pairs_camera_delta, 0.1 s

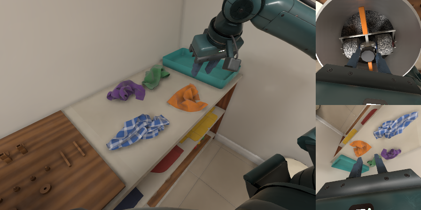R 132 -104 451, -8 39 92, -96 23 -18, 36. L -566 306 204, 0 75 66, 90 -29 34, 46. Base. Camera 1432, 0 -75 -66

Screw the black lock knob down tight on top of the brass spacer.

R: position x=+0 y=+0 z=+0 | L: position x=-1 y=+0 z=+0 rotation rx=+0.0 ry=-3.7 rz=-3.3 grip=+7 | base forward=+0 left=+0 turn_left=+0.0
